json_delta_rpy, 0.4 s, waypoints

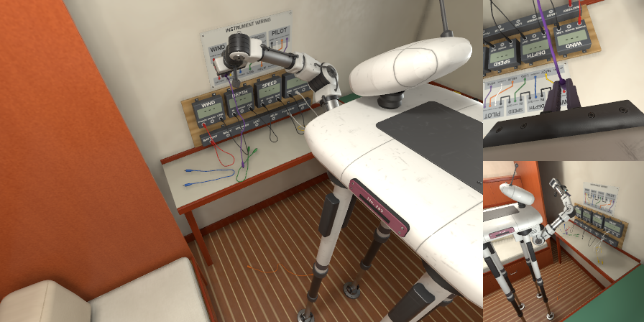R 727 221 1286, 76 1 -65, -1 100 0, 12. Base. Camera -188 524 1705, 69 -24 -68, -42 -90 -11

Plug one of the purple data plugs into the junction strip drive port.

{"arm": {"position": {"x": -2.7, "y": -16.1, "z": 60.8}, "grip": 0.00}, "base": {"forward": -0.1, "left": 0.0, "turn_left": 0.0}}
